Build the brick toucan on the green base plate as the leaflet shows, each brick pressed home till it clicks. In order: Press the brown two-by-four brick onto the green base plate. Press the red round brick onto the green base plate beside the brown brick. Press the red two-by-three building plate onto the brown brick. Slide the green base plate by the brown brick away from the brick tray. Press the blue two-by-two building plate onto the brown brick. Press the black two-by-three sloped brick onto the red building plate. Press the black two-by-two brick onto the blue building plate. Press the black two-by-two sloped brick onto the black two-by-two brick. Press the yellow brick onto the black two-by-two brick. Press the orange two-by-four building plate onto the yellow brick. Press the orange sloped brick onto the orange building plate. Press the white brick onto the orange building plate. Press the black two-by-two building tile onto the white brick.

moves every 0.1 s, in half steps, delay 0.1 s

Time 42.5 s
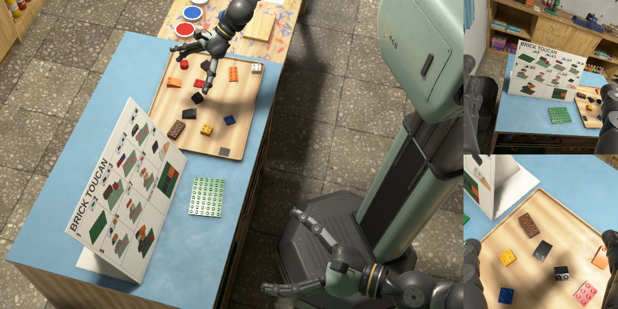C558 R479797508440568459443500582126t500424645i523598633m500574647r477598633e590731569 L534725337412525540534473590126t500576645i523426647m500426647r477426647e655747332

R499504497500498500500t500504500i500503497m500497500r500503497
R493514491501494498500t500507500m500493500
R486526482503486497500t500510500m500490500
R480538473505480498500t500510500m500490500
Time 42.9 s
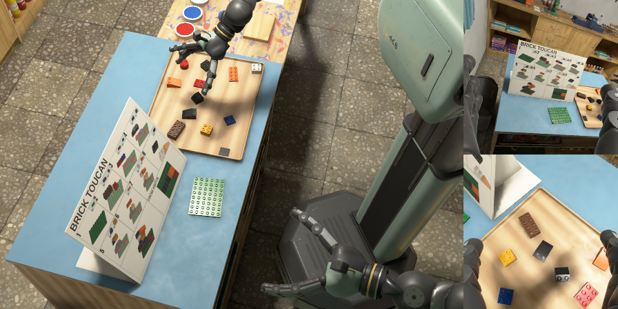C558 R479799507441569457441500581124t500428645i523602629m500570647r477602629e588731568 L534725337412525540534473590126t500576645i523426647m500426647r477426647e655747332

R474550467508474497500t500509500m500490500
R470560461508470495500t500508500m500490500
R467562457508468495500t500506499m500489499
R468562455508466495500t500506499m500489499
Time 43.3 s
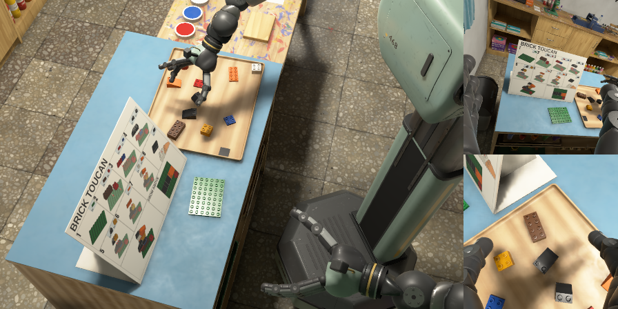C558 R473810500452573451427498569101t500439646i523603629m500558647r477603629e575736562 L534725337412525540534473590126t500576645i523426647m500426647r477426647e655747332

R471558459510468497500t500506500m500489500
R478550468509474499500t500507500m500489500
R486542475507482498500t500508500m500489500
R492530486503492499500t500509500m500488500
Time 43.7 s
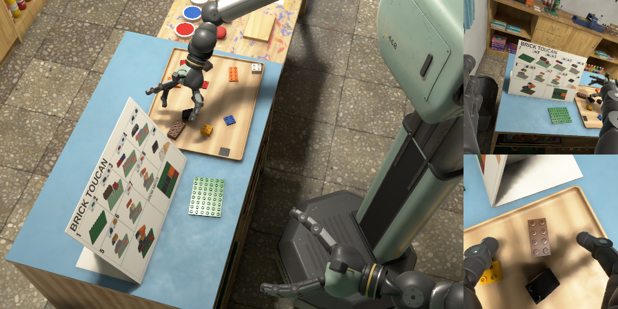C558 R467822492464577446415496552084t500444645i523603629m500546646r477603629e559740550 L534725337412525540534473590126t500576645i523426647m500426647r477426647e655747332

R498520493502496501500t500509499m500490500
Rt500509500m500495500
Rt500509500m500496500
Rt500509500
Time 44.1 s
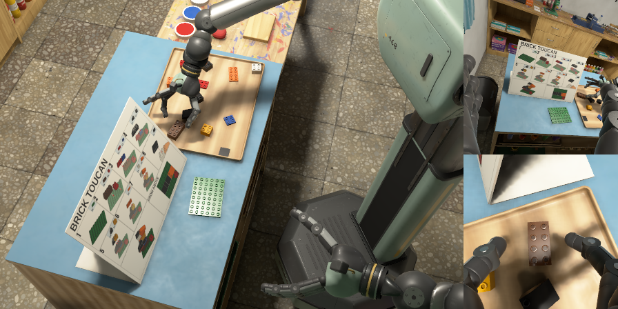C558 R465828489468578446411495545061t500454645i523603629m500533646r477603629e555741546 L534725337412525540534473590126t500576645i523426647m500426647r477426647e655747332

Rt500510500
Rt500503499i500499501m500494499r500499501
Rt500512498i500495504m500480495r500495504
Rt500502500i500500501m500501500r500500501
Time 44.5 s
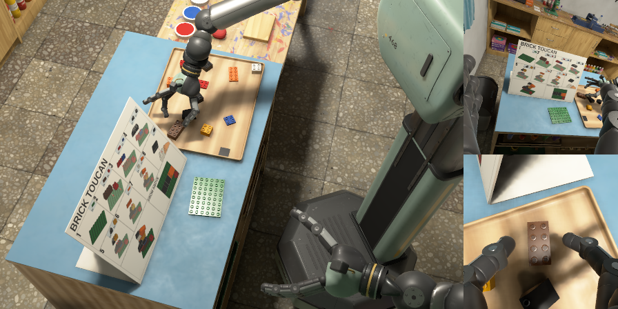C558 R465828489468578446411495546049t500464645i523603629m500530646r477603629e555741546 L534725337412525540534473590126t500576645i523426647m500426647r477426647e655747332

Rt500503500m500501500
Rm500511503r500503498
Ri500502499m500506501
hold
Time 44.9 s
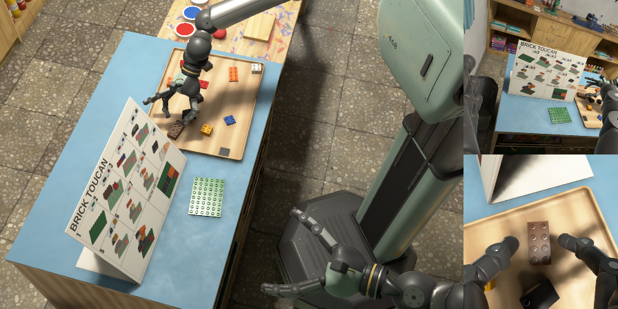C558 R465828489468578446411495546042t500467644i523602630m500527646r477602630e555741546 L534725337412525540534473590126t500576645i523426647m500426647r477426647e655747332

hold
hold
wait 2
R500510500
R500522500
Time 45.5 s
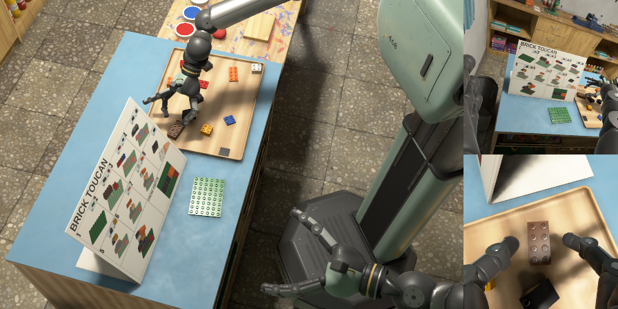C558 R465828489468578446411495546046t500467644i523603629m500531646r477603629e555741546 L534725337412525540534473590126t500576645i523426647m500426647r477426647e655747332

R503530499498502499500
R502534501
R503532499
R503526499
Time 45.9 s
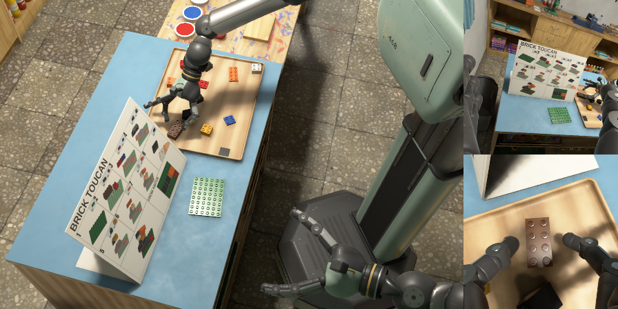C558 R465833489468578446412496547046t500467644i523603629m500531646r477603629e553743542 L534725337412525540534473590126t500576645i523426647m500426647r477426647e655747332

R502518501
R502512501
R502504501
hold
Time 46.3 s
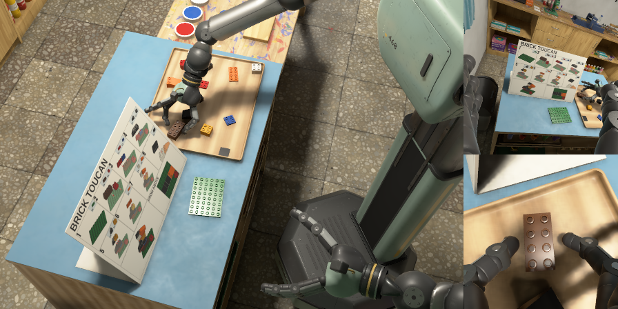C558 R465839489468578446412496547046t500467644i523603629m500531646r477603629e552745539 L534725337412525540534473590126t500576645i523426647m500426647r477426647e655747332

hold
Rt500503500m500497500
Rt500504500m500495500
hold
Rt500504500m500495500
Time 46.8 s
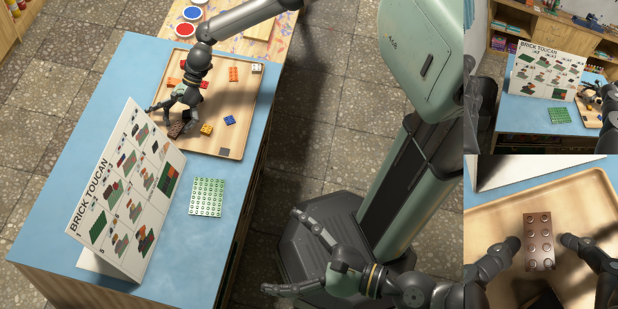C558 R465839489468578446412496547042t500469644i523603629m500529646r477603629e552745539 L534725337412525540534473590126t500576645i523426647m500426647r477426647e655747332

Rt500504500m500495500
Rt500504500m500495500
Rt500504500m500495500
Rt500504500m500495500
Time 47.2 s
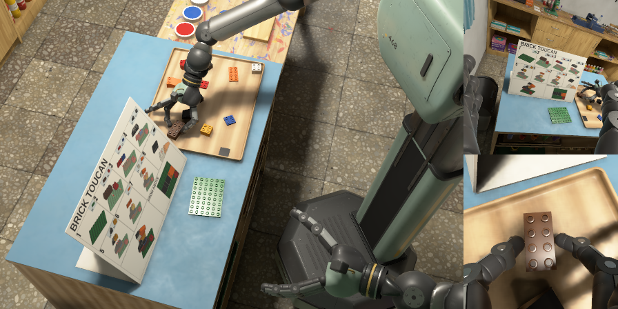C558 R465839489468578446412496547031t500474644i523603629m500522646r477603629e552745539 L534725337412525540534473590126t500576645i523426647m500426647r477426647e655747332

Rt500501500m500499500
Rt500506498i500498502m500489496r500498501
Rt500514495i500495504m500477490r500496504
Rt500520492i500494505m500469485r500494505
R502496501i500494505m500471487r500494505
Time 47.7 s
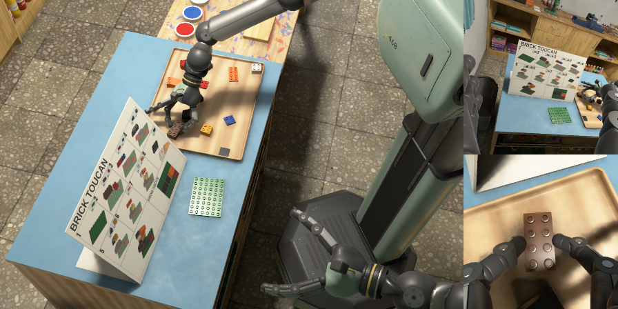C558 R465839489468578446412496547026t500476644i523600632m500519646r477600631e552745539 L534725337412525540534473590126t500576645i523426647m500426647r477426647e655747332

R502488501t500520493i500494505m500471487r500494505
R502478501i500494505r500494505
R502470501i500493505r500493505
R502464501
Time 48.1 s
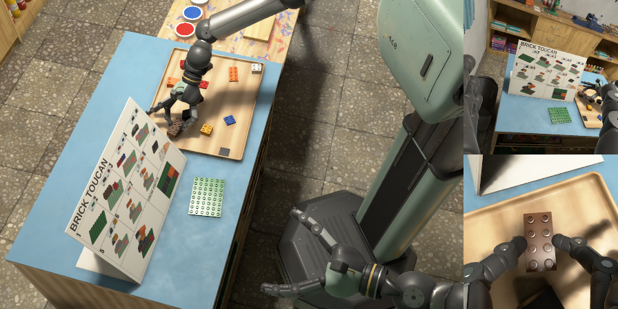C558 R465837489468578446412496547025t500476644i523593637m500519646r477594637e553744540 L534725337412525540534473590126t500576645i523426647m500426647r477426647e655747332

R502456501
R502462501i500497502r500496502
R502482501i500497502r500496502
Rr500496502
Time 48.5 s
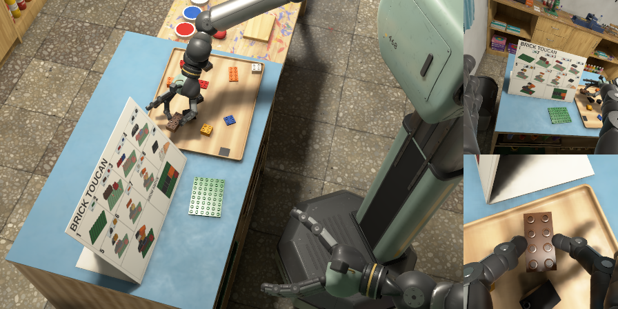C558 R465829489468578446412496547025t500476644i523588640m500519646r477587641e555742545 L534725337412525540534473590126t500576645i523426647m500426647r477426647e655747332

Rr500495503
hold
R511498494500498500500
R530498484500496500500
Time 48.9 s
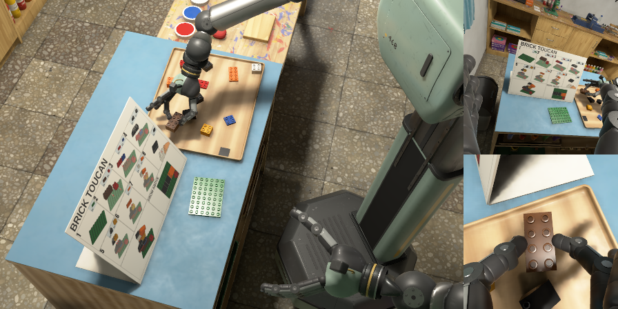C558 R465829489468578446412496546025t500476644i523586642m500519646r477582644e555742545 L534725337412525540534473590126t500576645i523426647m500426647r477426647e655747332

R549498472500494500500e523502518
R566498461500490500500
R578500453500488500500
R584500449500488500500
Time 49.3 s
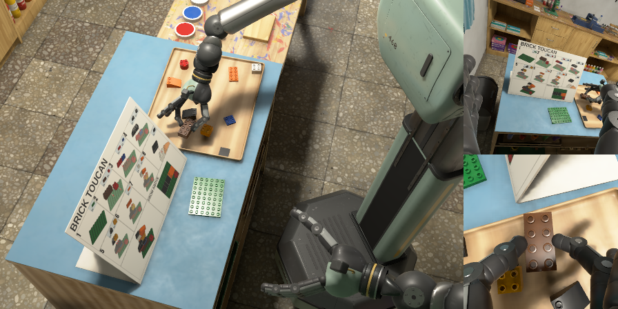C558 R477829482472578444409496541025t500476644i523586642m500519646r477581644e560743548 L534725337412525540534473590126t500576645i523426647m500426647r477426647e655747332

R585500447500488500500
R587500446498486499500
R587498446497486501500
R586498445499488502500
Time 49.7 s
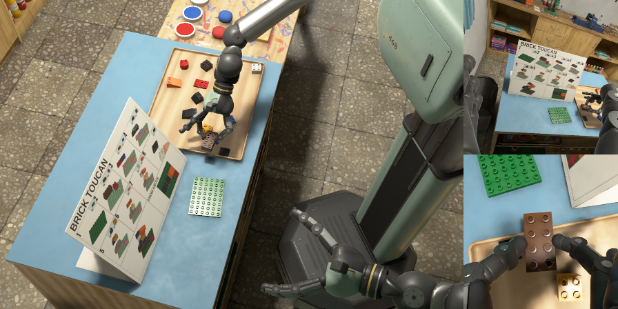C558 R496829470477578442405496532025t500476644i523586642m500519646r477581644e569744551 L534725337412525540534473590126t500576645i523426647m500426647r477426647e655747332

R566500435500488500500
R541500417498486499500
R503500409498486499500
R473500410500488500500
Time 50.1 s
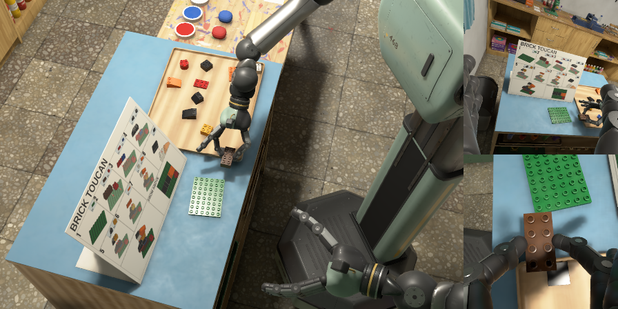C558 R508829454482577439403496523025t500476644i523586642m500519646r477581644e573748549 L534725337412525540534473590126t500576645i523426647m500426647r477426647e655747332

R453500411500488500500
R450500414500488500500
R454502420500488500500
R463508434500490500500
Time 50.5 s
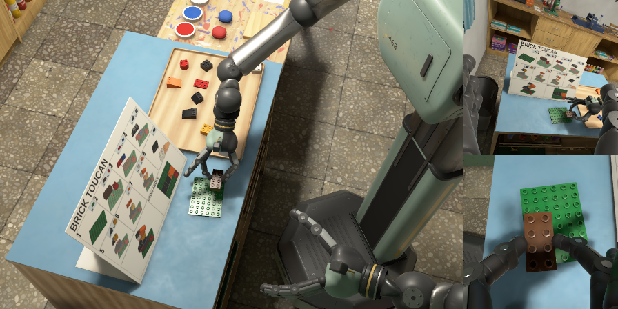C558 R499830437487577438401496515025t500476644i523586642m500519646r477581644e561754532 L534725337412525540534473590126t500576645i523426647m500426647r477426647e655747332

R474512456500492500500
R487516478
R498514495
R502506501
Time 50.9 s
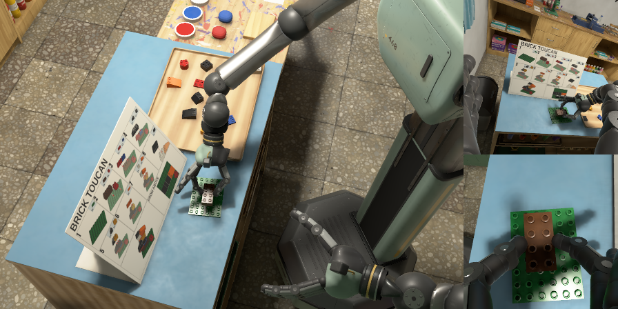C558 R493833426491577437401496509025t500476644i523586642m500519646r477581644e553754520 L534725337412525540534473590126t500576645i523426647m500426647r477426647e655747332

hold
hold
hold
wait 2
R501500503
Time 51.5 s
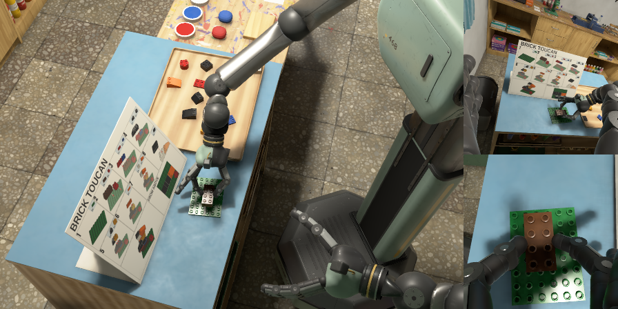C558 R493834426491577437401496510025t500476644i523586642m500519646r477581644e553755519 L534725337412525540534473590126t500576645i523426647m500426647r477426647e655747332

hold
hold
hold
R497504501
R494510500
